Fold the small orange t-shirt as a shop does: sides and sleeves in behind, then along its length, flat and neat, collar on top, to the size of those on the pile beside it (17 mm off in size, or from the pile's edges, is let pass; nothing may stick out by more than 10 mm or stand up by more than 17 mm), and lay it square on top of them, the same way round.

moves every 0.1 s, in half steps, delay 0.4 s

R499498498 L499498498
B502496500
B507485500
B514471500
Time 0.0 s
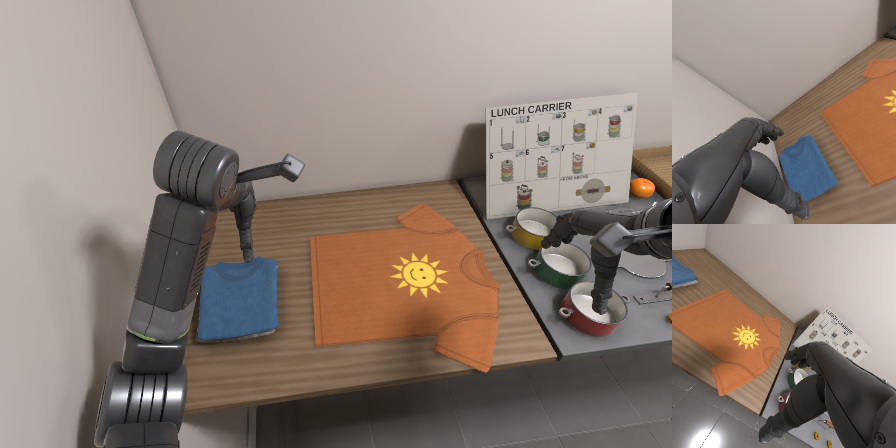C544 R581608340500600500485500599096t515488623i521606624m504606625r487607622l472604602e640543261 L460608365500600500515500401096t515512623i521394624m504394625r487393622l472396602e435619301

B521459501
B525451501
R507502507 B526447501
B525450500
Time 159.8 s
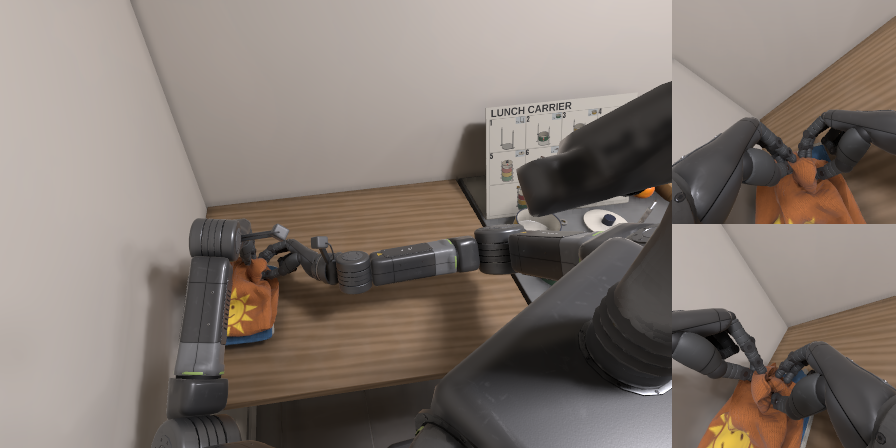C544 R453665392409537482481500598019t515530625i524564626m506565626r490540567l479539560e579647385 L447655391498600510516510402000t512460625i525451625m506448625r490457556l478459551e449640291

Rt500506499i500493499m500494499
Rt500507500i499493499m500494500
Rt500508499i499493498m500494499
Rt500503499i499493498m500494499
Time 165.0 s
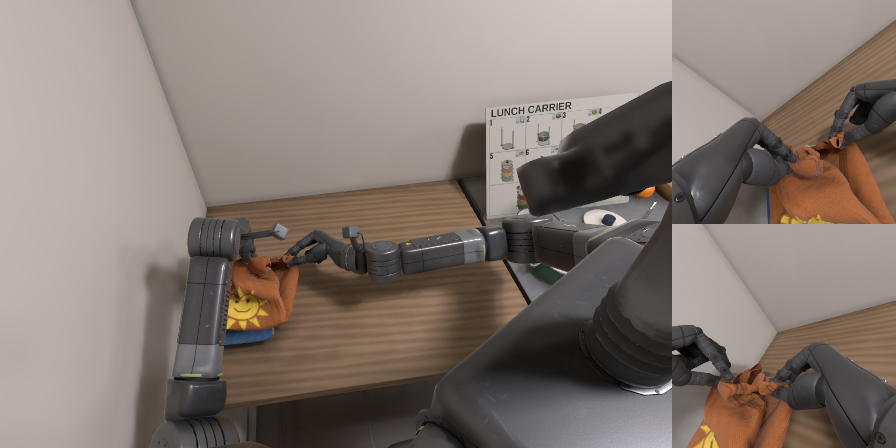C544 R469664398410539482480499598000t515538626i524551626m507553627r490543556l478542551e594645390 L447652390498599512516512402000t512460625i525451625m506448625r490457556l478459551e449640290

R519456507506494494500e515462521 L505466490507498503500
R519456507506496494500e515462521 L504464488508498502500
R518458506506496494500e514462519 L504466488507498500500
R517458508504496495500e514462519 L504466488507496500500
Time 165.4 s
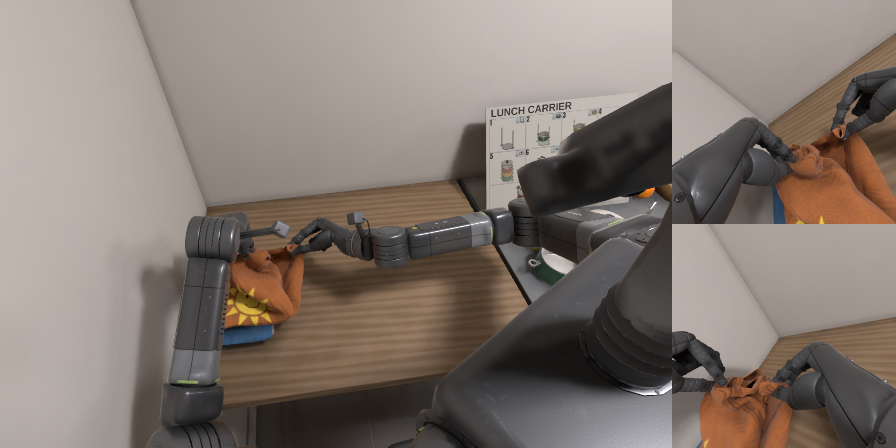C544 R471658400411542481478496597000t515538626i524551626m507553627r490543556l478542551e597638395 L448647389497599516518516403000t512460625i525451625m506448625r490457556l478459551e447640288

R517456508504496495500e513462518 L504466488506498501500
R517458508504496495500e515462517 L504466488507498503500
R516460507507496496500e514464515 L504468488506498501500
R512472504505496497500 L504478491506498501500
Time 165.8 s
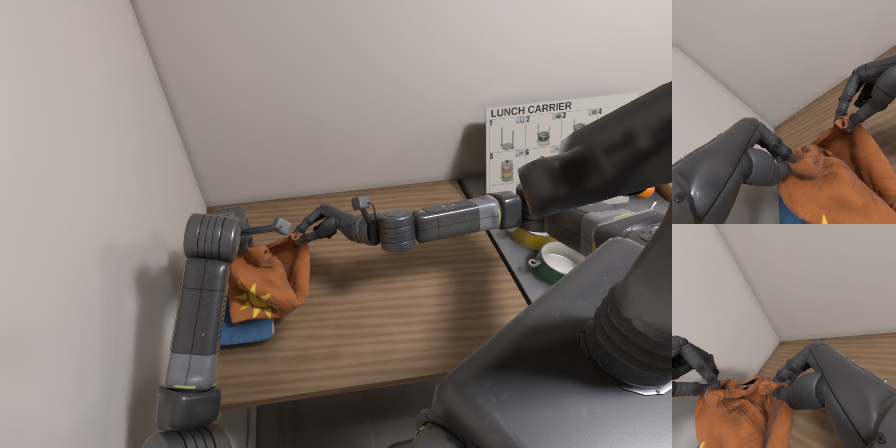C544 R475649401414546480474494596000t515538626i524551626m507553627r490543556l478542551e600631399 L448640386496598521520522404000t512460625i525451625m506448625r490457556l478459551e447639287

L502490496
hold
hold
hold
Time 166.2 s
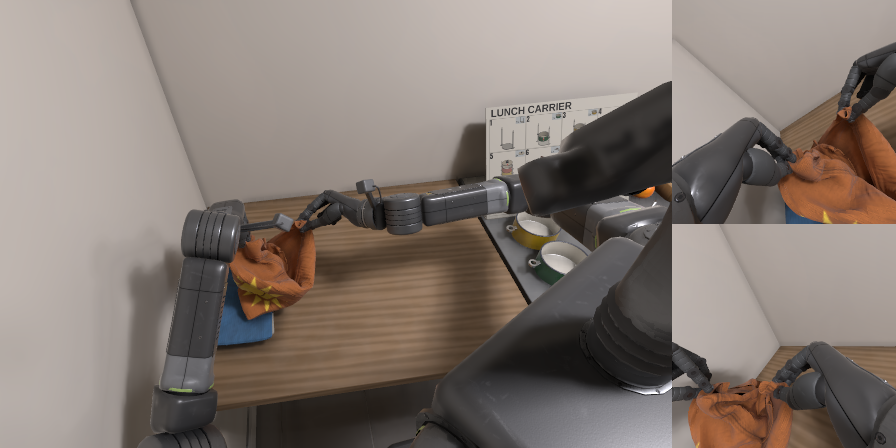C544 R478642403416550480472491595000t515538626i524551626m507553627r490543556l478542551e603623402 L449634385494597525521526406000t512460625i525451625m506448625r490457556l478459551e446638286

R502494499 L503496498
R508484502502498499500 L504490495502498499500
R517470504505496497500 L505482492503498501500
R526456508507496496500 L506476491504496500500
R531446509509494495500 L510472489506496501500
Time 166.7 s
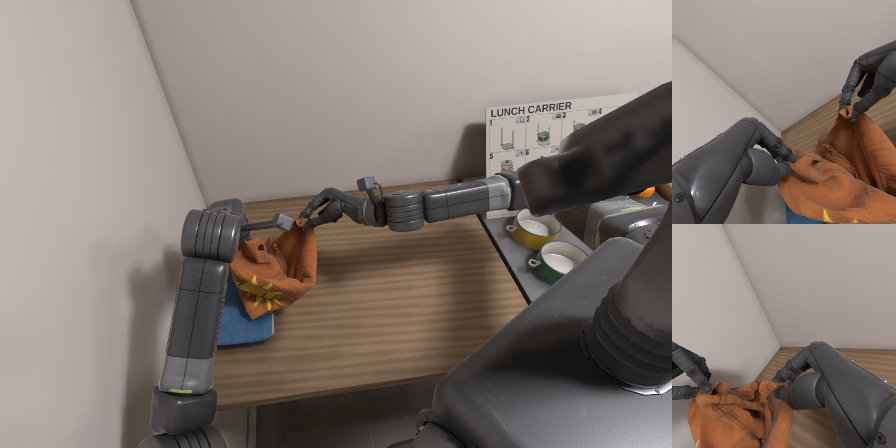C544 R478641404416550479471491595000t515538626i524551626m507553627r490543556l478542551e603622403 L449633385494596526521526406000t512460625i525451625m506448625r490457556l478459551e445638286

R536436513510492494500 L512466488506496501500
R542430514514490492500e540430511 L512462485507496503500
R549424514515490491500e546424507 L512458485507496503500
R554420516515492491500e555424501 L514456484508494502500
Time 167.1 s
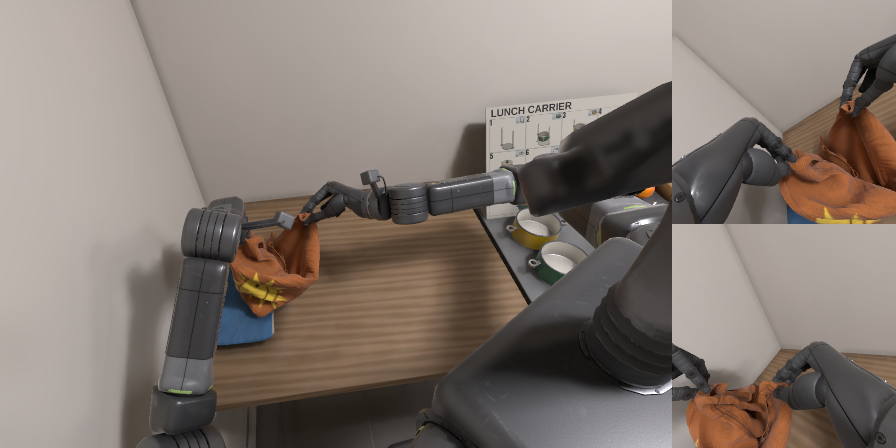C544 R481637404417552479469489594000t515538626i524551626m507553627r490543556l478542551e606618404 L449631384494596527522528407000t512460625i525451625m506448625r490457556l478459551e445638286

R559416515515492491500 L517452485511494503500
R564414519517494489500 L518450484511494503500
R570414518519494488500 L517448485511494503500
R573416519521496489500 L517448485511494503500
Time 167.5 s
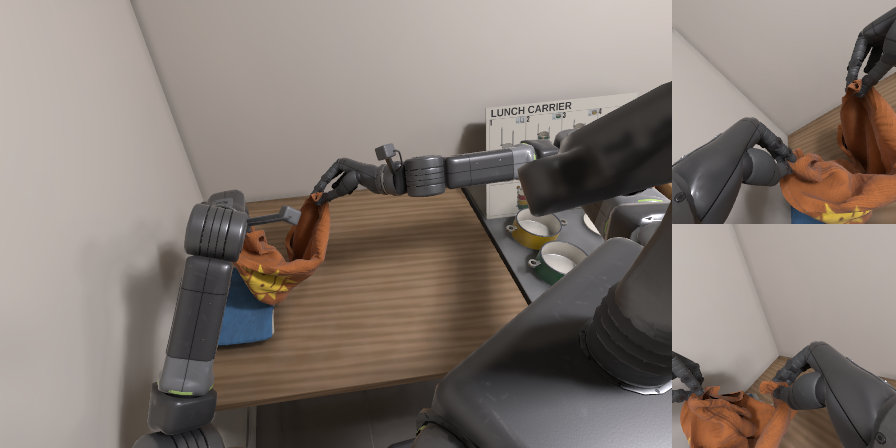C544 R488625407421558479463483592000t515538626i524551626m507553627r490543556l478542551e613606406 L451625382492595531525532408000t512460625i525451625m506448625r490457556l478459551e445637287

R574418518521496489500 L517448485512494504500
R576420516521498492500 L519450486512494504500
R578424515521498492500 L518450487511494503500
R580428516521500492500 L518450487512494504500
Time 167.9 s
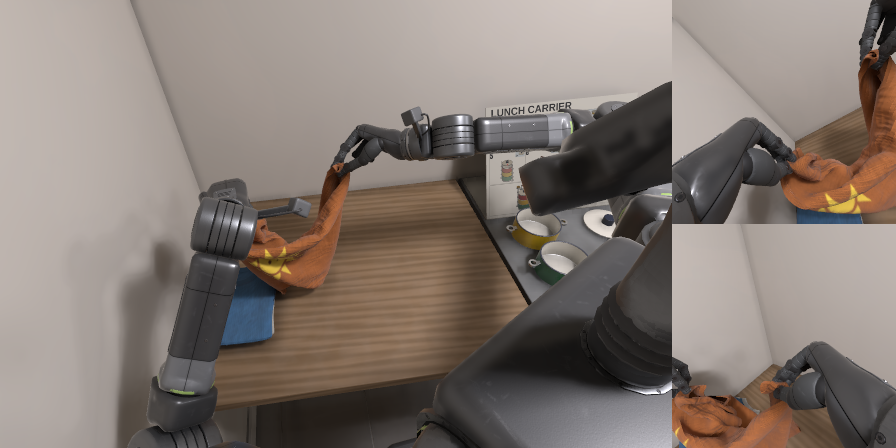C544 R500609411426565483458476588000t515538626i524551626m507553627r490543556l478542551e625593405 L454615380489592537528538412000t512460625i525451625m506448625r490457556l478459551e444635288

R578432515521500492500 L518454487512496504500
R577438514521500492500 L519456488510496505500
R571446512519498493500 L515462491509496504500
R568450512520498495500 L514464492509496504500
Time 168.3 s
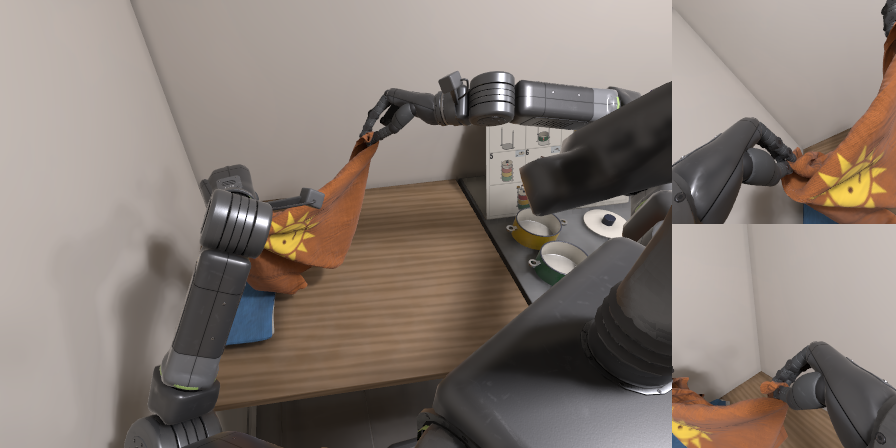C544 R515595415430571491455467583000t515538626i524551626m507553627r490543556l478542551e637587399 L458606378485589543530546416000t513460625i525451625m506448625r490457556l478459551e444632291

R560456510517500497500 L512468493509496504500
R555462509516500495500 L511470491509496504500
R545470508511500495500 L507476493
R536474506510500496500 L506482494504498502500
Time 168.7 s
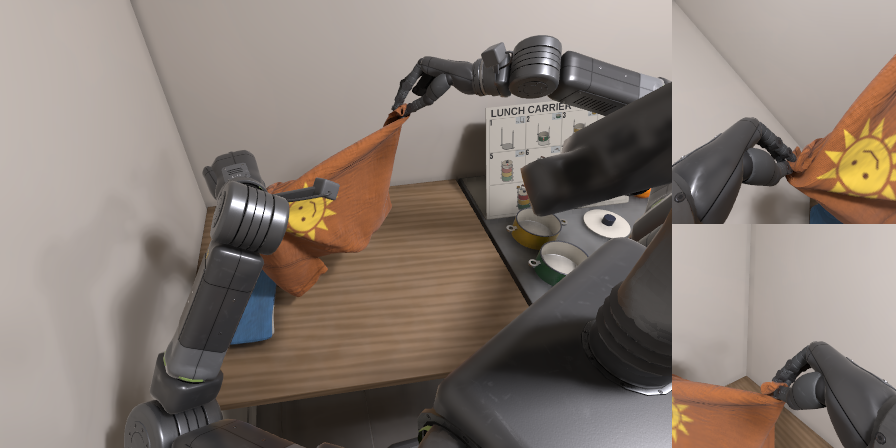C544 R530583419434575501453458578000t515539626i524551626m507553627r490543556l478542551e647585393 L461598376481585549531552421000t513460625i525451625m506448625r490457556l478459551e444629295

R521482503506500499500 L501488494
hold
L495498496
R500498500
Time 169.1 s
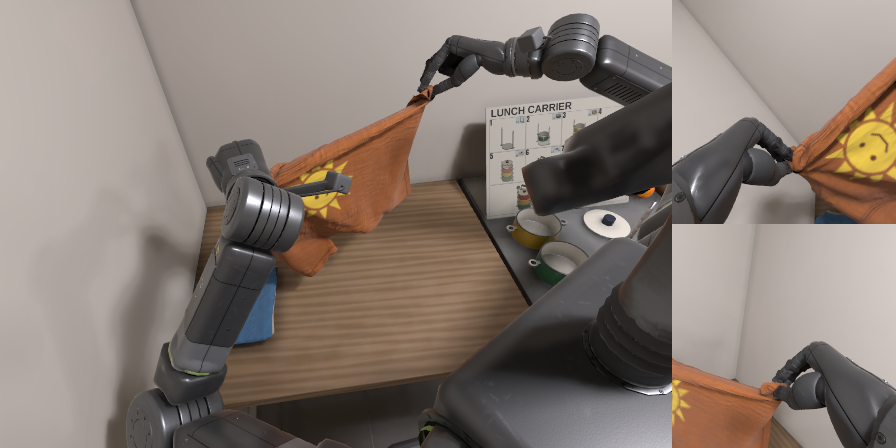C544 R541576422436576508452452573000t515539626i525551626m507553626r490543556l478542551e654586388 L463592376478582553532558425000t513459625i525451625m506448625r490457556l478459551e444627297

hold
hold
hold
hold
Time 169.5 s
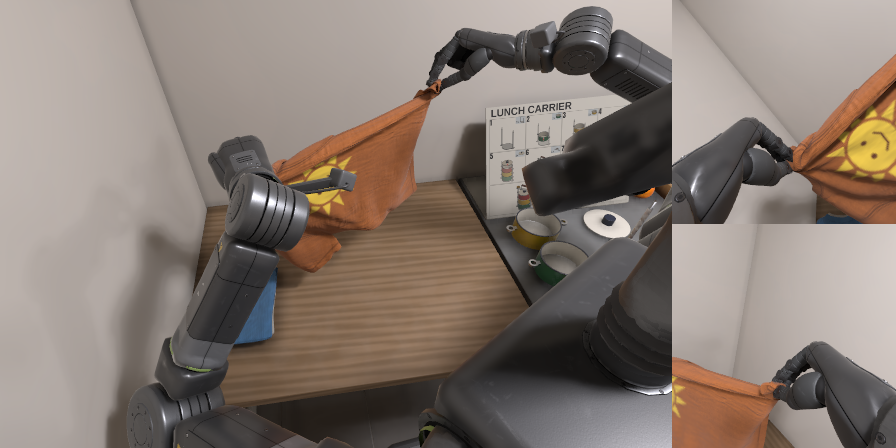C544 R543575422436576510452450572000t515539626i525551626m507552626r490543556l478542551e655586387 L464591375478581554532558425000t513459625i525451625m506448625r490457556l478459551e444626298

hold
hold
hold
hold
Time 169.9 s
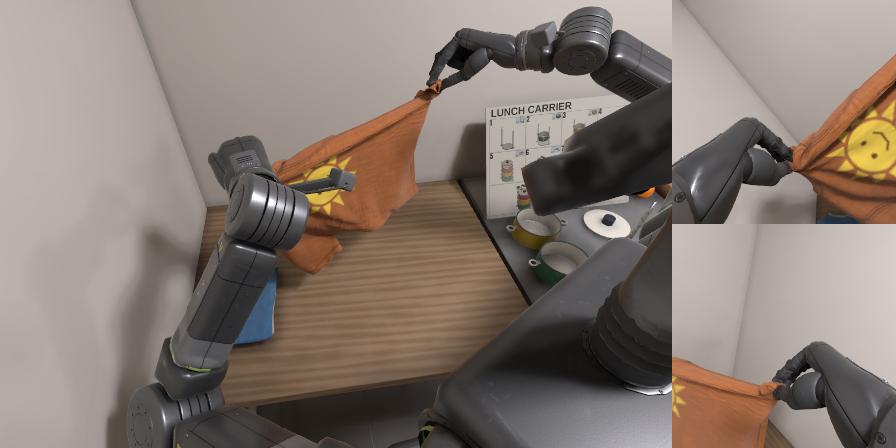C544 R544575422436576510452450572000t515539626i525551626m507552626r490543556l478542551e655586386 L464591375478581554532558425000t513459625i525451625m506448625r490457556l478459551e444626298

hold
hold
hold
hold
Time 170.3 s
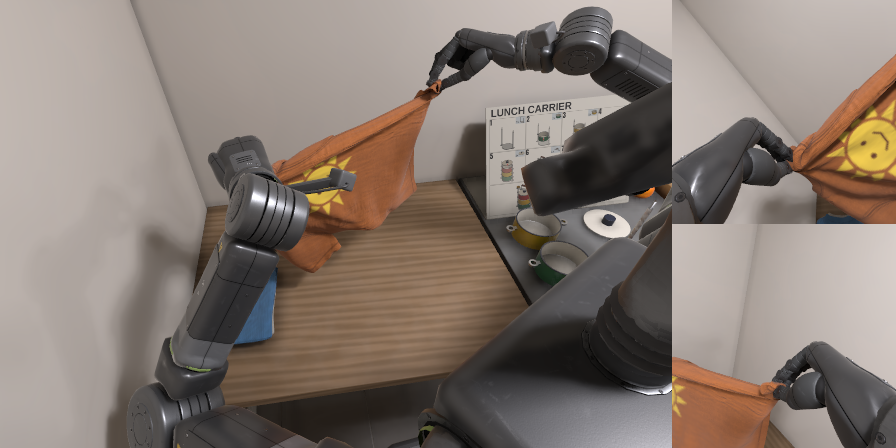C544 R544575422436576510452450572000t515539626i525551626m507552626r490543556l478542551e655586386 L464591375478581554532558425000t513459625i525451625m506448625r490457556l478459551e444626298

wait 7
B497503493
B489510478
B481519459
L495496484503500501500 B474526445
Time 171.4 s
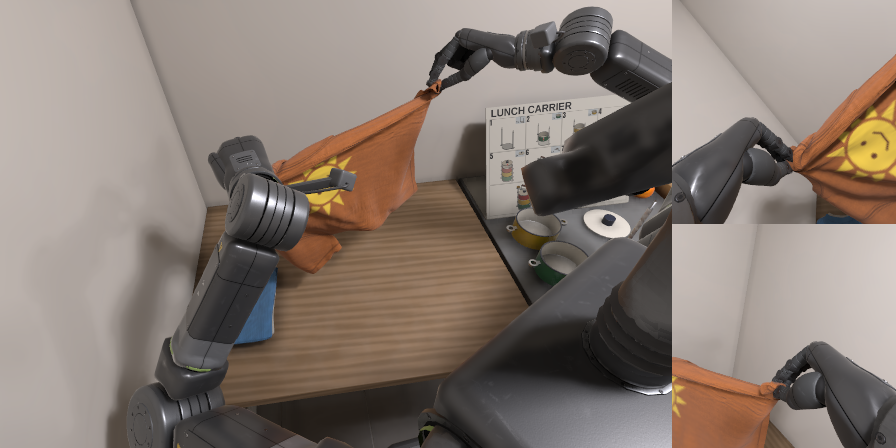C544 R544575422436576510452450572000t515539626i525551626m507552626r490543556l478542551e655586386 L464591375478581554532558425000t513459625i525451625m506448625r490457556l478459551e444626298

B470530437
B468532433
B471530436
B475525445
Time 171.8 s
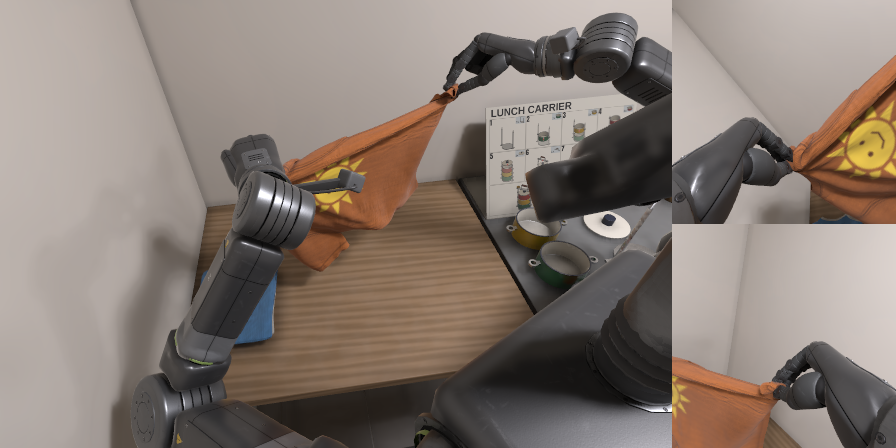C544 R553575417437576514457450576000t515539626i525551626m507552626r490543556l478542551e660586375 L470591376482581555525558423000t513459625i525451625m506448625r490457556l478459551e444627299

B482518459
B490510477
hold
hold
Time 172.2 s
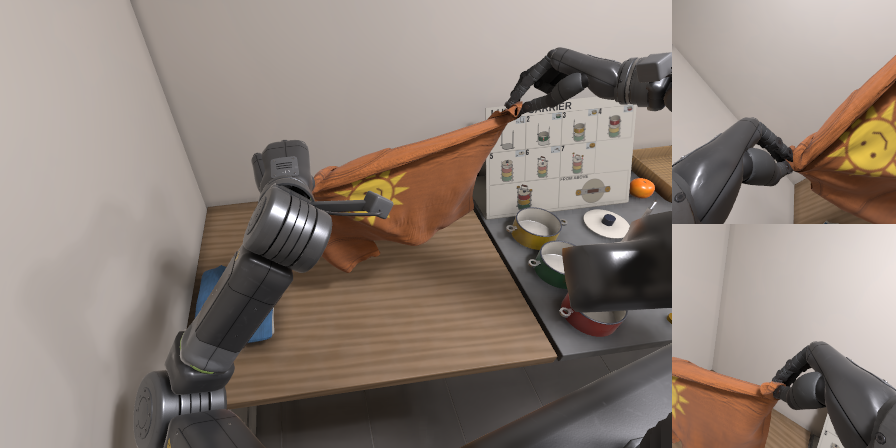C544 R573574395441576527472450582000t515539626i525551626m507552626r490543556l478542551e671586337 L484590371493581559511559420000t513459625i525451625m506448625r490457556l478459551e444627302

hold
hold
hold
hold
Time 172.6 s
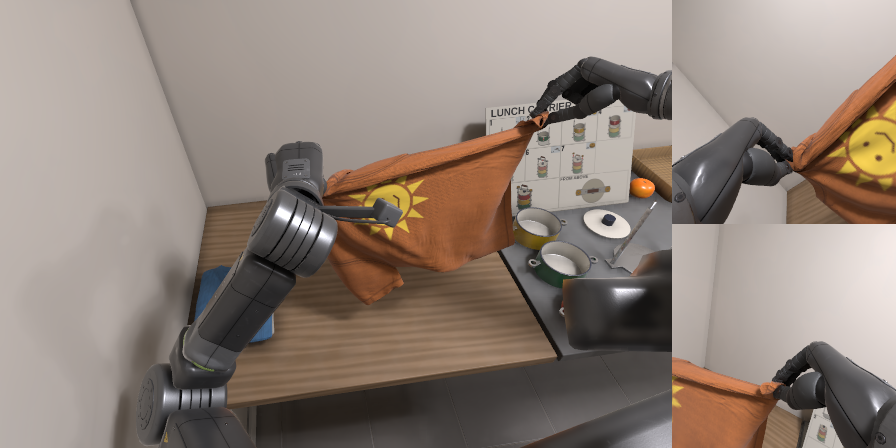C544 R578574390443576530477450583000t515539626i525551626m507552626r490543556l478542551e673586320 L488591371497581559506559420000t513459625i525451625m506448625r490457556l478459551e445627305

hold
hold
hold
hold
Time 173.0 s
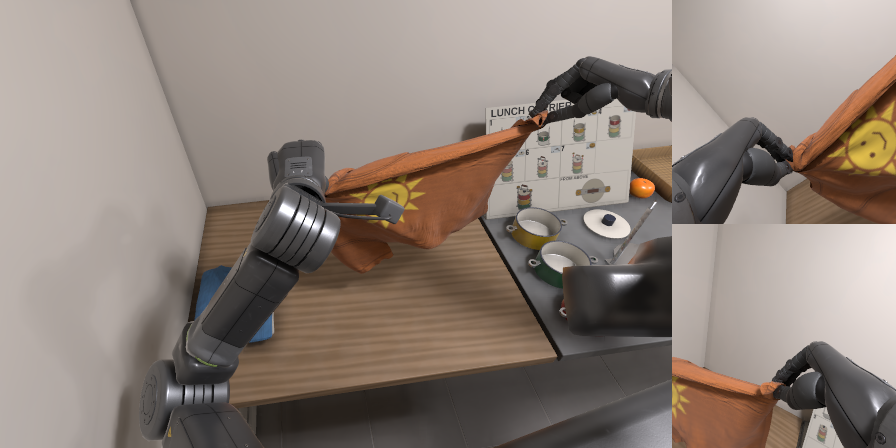C544 R579575391442576530477450584000t515539626i525551626m507552626r490543556l478542551e673586321 L488591372496581559506559419000t513459625i525451625m506448625r490457556l478459551e445627305

hold
R498498497 L498498497500500500500
hold
hold
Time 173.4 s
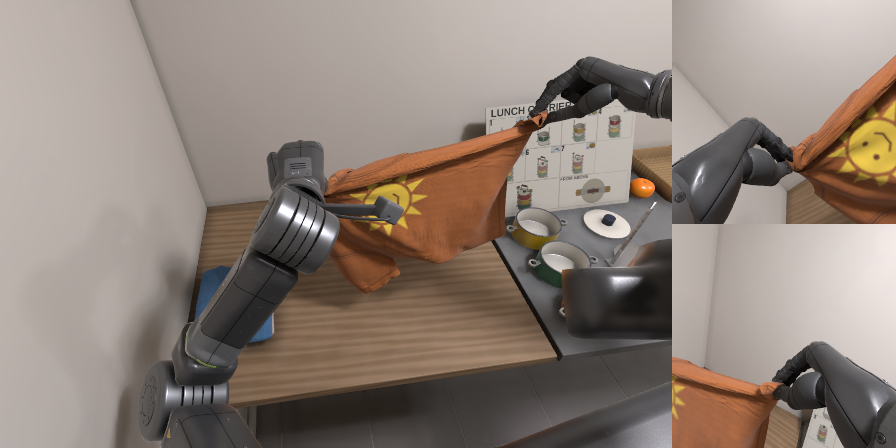C544 R579575390442576530477450584000t515539626i525551626m507552626r490543556l478542551e673586321 L488591372496581559506559419000t513459625i525451625m506448625r490457556l478459551e445627305

hold
hold
hold
hold
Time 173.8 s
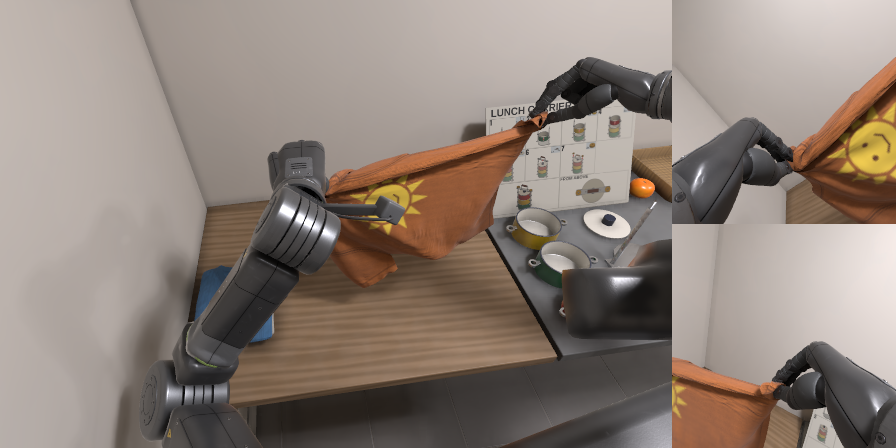C544 R578575390442576530477450584000t515539626i525551626m507552626r490543556l478542551e673586320 L489591371497581559506559419000t513459625i525451625m506448625r490457556l478459551e445627305

hold
hold
hold
hold
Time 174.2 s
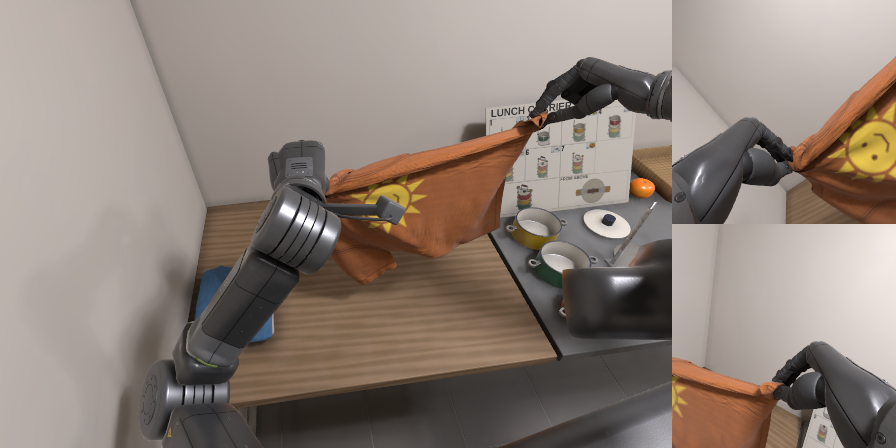C544 R579575390442576530477450584000t515539626i525551626m507552626r490543556l478542551e673586320 L489591371497581559506559419000t513459625i525451625m506448625r490457556l478459551e445627305

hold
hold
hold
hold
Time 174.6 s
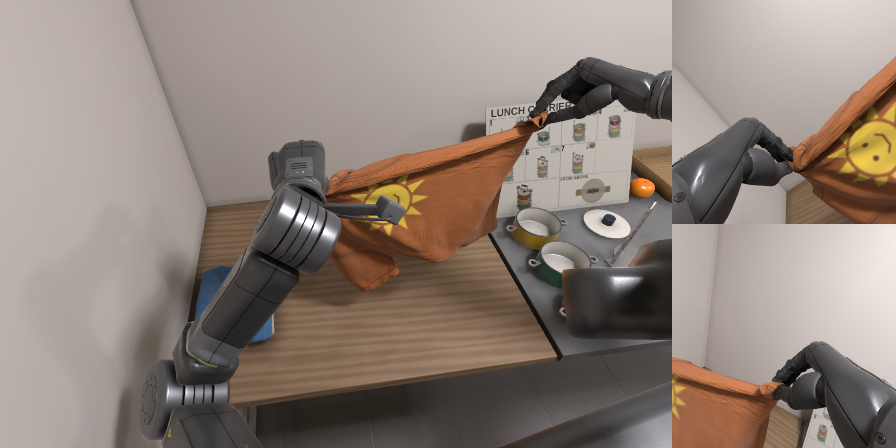C544 R579575390442576530477450584000t515539626i525551626m507552626r490543556l478542551e673586320 L489591371497581559506559419000t513459625i525451625m506448625r490457556l478459551e445627305

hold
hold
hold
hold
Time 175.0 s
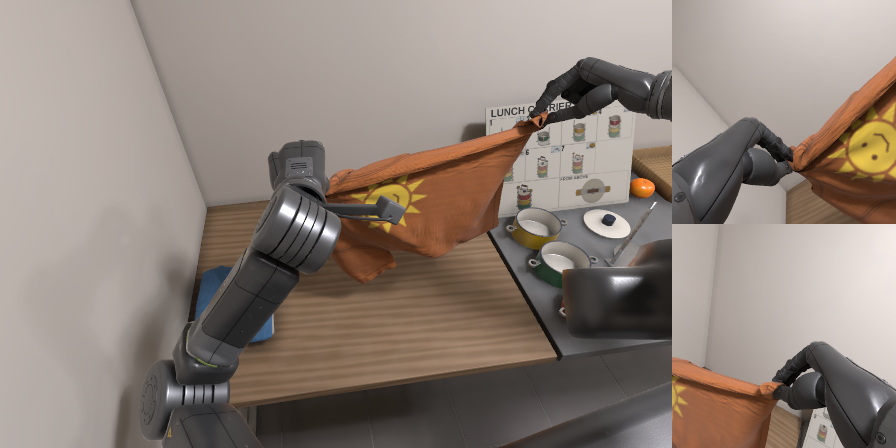C544 R579575390442576530477450584000t515539626i525551626m507552626r490543556l478542551e673586320 L489591371497581559506559419000t513459625i525451625m506448625r490457556l478459551e445627305

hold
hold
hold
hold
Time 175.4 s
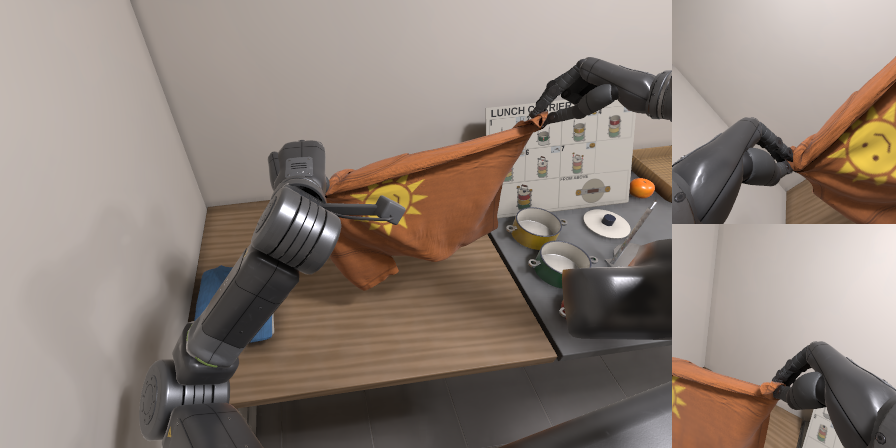C544 R579575390442576530477450584000t515539626i525551626m507552626r490543556l478542551e673586320 L489591371497581559506559419000t513459625i525451625m506448625r490457556l478459551e445627305

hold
R496508490 L495506491
R496522482499500498500 L497512483497500499500
R494534475 L497518476496500500500
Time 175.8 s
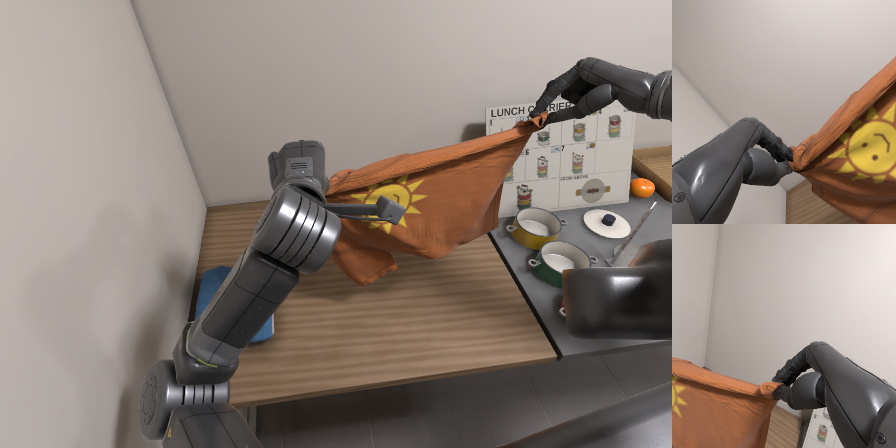C544 R579575390442576530477450584000t515539626i525551626m507552626r490543556l478542551e673586320 L489591371497581559506559419000t513459625i525451625m506448625r490457556l478459551e445627305

R495538473498500497500 L498518473494500501500
R495542473 L499520475494500501500
R493546474498500497500 L500524477493500500500
R491552475500500496500 L500526477493500500500
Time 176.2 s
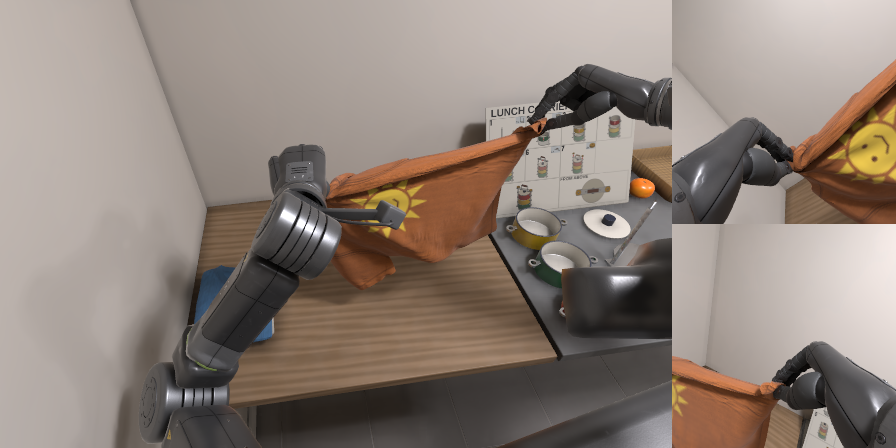C544 R578578388443577530477450584000t515539626i525551626m507552626r490543556l478542551e674587319 L489592370497581558506558419000t513459625i525451625m506448625r490457556l478459551e445628304

R490552476500500496500 L499526479493498500500
R489552479500502496500 L498526482493498500500
R491554482 L498528485
R491554485500502496500 L498528489496500500500
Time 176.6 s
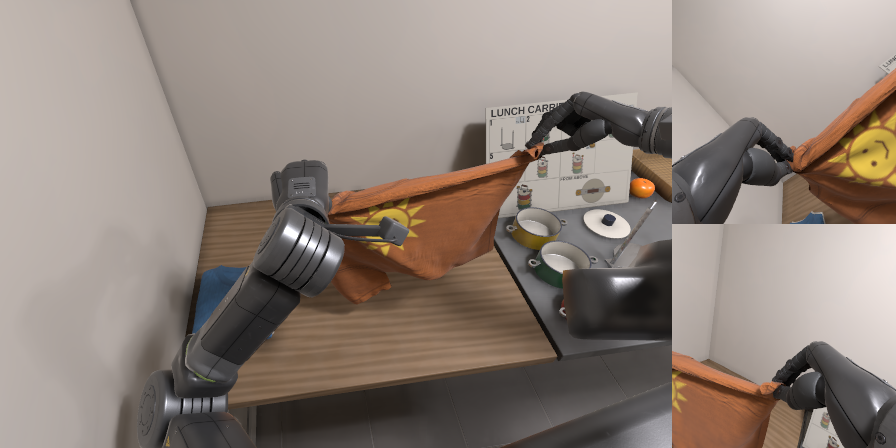C544 R578586383444578529476451584000t515539626i525551626m507552626r490543556l478542551e676589316 L490596365497583555506555417000t513459625i525451625m506448625r490457556l478459551e444629302

R491550489500500496500 L499528491496500500500
R490546495499500494500 L498526497
R491542501500502496500 L497526502
R490536514501502494500 L495522515500498500500
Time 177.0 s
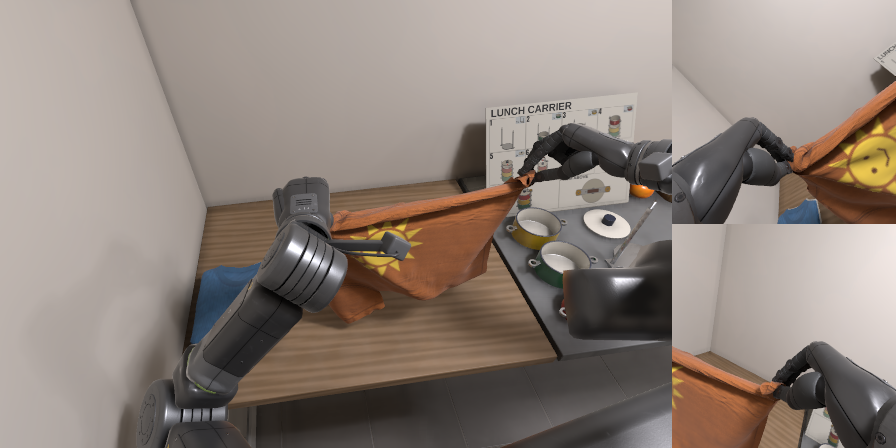C544 R576597380446579530476452584000t515539626i525551626m507552626r490543556l478542551e677591313 L490602362496586552507552415000t513459625i525451625m506448625r490457556l478459551e444632300

R489532528502502496500 L493522530
R487528548504502495500 L490518549500496500500
R487526562504504495500 L487518560
R483528572506504494500 L485520568500496500500
